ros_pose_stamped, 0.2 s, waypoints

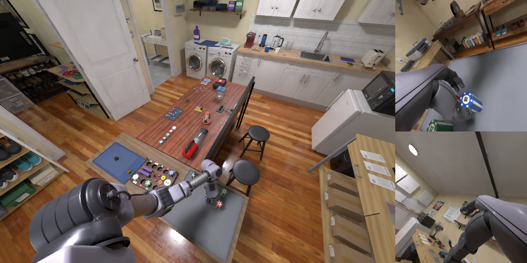R 317 -250 429, 88 0 -47, 47 0 88, 96, tips 15 -12 123, 26 105 124, 5 106 125, -16 106 122, -40 102 103. L 389 252 90, -1 0 -100, 34 94 0, 47, tips 15 -16 124, 23 -77 125, 5 -78 126, -11 -40 66, -27 -37 60. Base. Head 59 48. Camera 200 68 998, 34 57 -75, 86 -51 0
right_pose: {position: {x: 0.3175, y: -0.2502, z: 0.4287}, orientation: {x: 0.607, y: 0.606, z: 0.363, w: 0.363}}
right_gripper: {position: 0.0960}
right_thumb: {thumb_x: 0.0150, thumb_y: -0.0121, thumb_z: 0.1231}
right_index: {index_x: 0.0259, index_y: 0.1054, index_z: 0.1244}
right_middle: {middle_x: 0.0050, middle_y: 0.1064, middle_z: 0.1253}
right_ring: {ring_x: -0.0161, ring_y: 0.1062, ring_z: 0.1217}
right_little: {little_x: -0.0397, little_y: 0.1020, little_z: 0.1032}
left_pose: {position: {x: 0.3894, y: 0.2525, z: 0.0896}, orientation: {x: -0.174, y: -0.985, z: 0.001, w: 0.003}}
left_gripper: {position: 0.0470}
left_thumb: {thumb_x: 0.0153, thumb_y: -0.0157, thumb_z: 0.1243}
left_index: {index_x: 0.0232, index_y: -0.0773, index_z: 0.1251}
left_middle: {middle_x: 0.0050, middle_y: -0.0780, middle_z: 0.1255}
left_ring: {ring_x: -0.0113, ring_y: -0.0400, ring_z: 0.0657}
left_little: {little_x: -0.0270, little_y: -0.0375, little_z: 0.0596}
base: {forward: 0.0000, left: 0.0000, turn_left: 0.000}
head: {pan: 1.034, tilt: 0.841}

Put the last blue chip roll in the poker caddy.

right_pose: {position: {x: 0.3174, y: -0.2503, z: 0.4288}, orientation: {x: 0.608, y: 0.606, z: 0.363, w: 0.363}}
right_thumb: {thumb_x: 0.0150, thumb_y: -0.0120, thumb_z: 0.1231}
right_ring: {ring_x: -0.0161, ring_y: 0.1062, ring_z: 0.1218}
left_pose: {position: {x: 0.3891, y: 0.2526, z: 0.0778}, orientation: {x: -0.174, y: -0.985, z: 0.001, w: 0.002}}
left_gripper: {position: 0.0471}
left_thumb: {thumb_x: 0.0154, thumb_y: -0.0158, thumb_z: 0.1243}
left_index: {index_x: 0.0237, index_y: -0.0773, index_z: 0.1251}
left_ring: {ring_x: -0.0114, ring_y: -0.0402, ring_z: 0.0657}
left_little: {little_x: -0.0270, little_y: -0.0375, little_z: 0.0597}
base: {forward: -0.0001, left: 0.0000, turn_left: 0.000}
head: {pan: 1.031, tilt: 0.841}
